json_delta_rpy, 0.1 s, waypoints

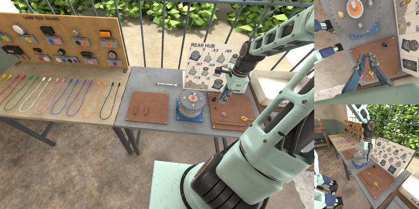R 457 -153 146, 0 -1 -100, 100 -4 0, 12. Base. Camera -9 143 711, 57 6 -82, 11 -99 0

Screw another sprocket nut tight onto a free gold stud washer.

{"arm": {"position": {"x": 2.2, "y": 52.0, "z": 36.8}, "rotation": {"roll": 0.6, "pitch": 0.5, "yaw": 16.8}, "grip": 0.07}, "base": {"forward": 0.0, "left": 0.1, "turn_left": 0.0}}
